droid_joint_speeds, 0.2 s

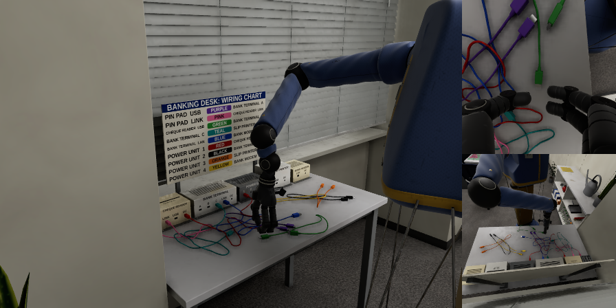R joints 83 28 -116 117 -63 -25 38, 587 -66 51, 12 4 -99, -72 69 -6, 25, tips 0 -25 159, 15 23 160, -15 23 160. Torso joints 858. Camera 118 1081 721, 44 -85 -29, -89 -45 -2

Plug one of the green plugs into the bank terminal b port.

[-0.03, 0.03, -0.02, -0.02, 0.02, 0.04, -0.10, 0.84, 0.000, 0.000, 0.000, 0.000, 0.000, 0.000, 0.000, 0.000, 0.000, 0.000]
